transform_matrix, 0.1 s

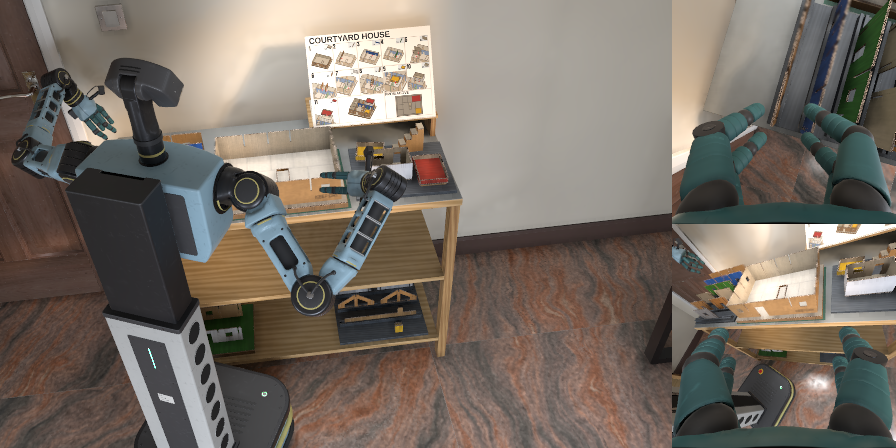R 282 -395 271, 57 62 -54, 55 -78 -32, 112, tips 19 -66 131, 19 66 131, -19 66 131, -19 -66 131. L 507 500 163, 29 -35 -89, -76 -65 0, 40, tips 19 28 131, 19 -28 131, -19 -28 131, -19 28 131. Base. Camera -1016 -822 1307, 71 26 -65, 30 -95 -4
right matrix: 0.614 0.546 0.571 0.282 0.113 -0.776 0.621 -0.395 0.781 -0.316 -0.538 0.271; gripper: 0.112; thumb: 0.019 -0.066 0.131; index: 0.019 0.066 0.131; middle: -0.019 0.066 0.131; ring: -0.019 -0.066 0.131
left matrix: 0.575 -0.764 0.293 0.507 -0.679 -0.645 -0.350 0.500 0.457 0.002 -0.890 0.163; gripper: 0.040; thumb: 0.019 0.028 0.131; index: 0.019 -0.028 0.131; middle: -0.019 -0.028 0.131; ring: -0.019 0.028 0.131
base: 0.000 0.000 0.000

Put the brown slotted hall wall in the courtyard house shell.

right matrix: 0.614 0.546 0.571 0.283 0.113 -0.776 0.620 -0.395 0.782 -0.316 -0.538 0.271
left matrix: 0.575 -0.764 0.292 0.507 -0.679 -0.645 -0.350 0.500 0.456 0.003 -0.890 0.163
base: -0.019 0.015 -0.109
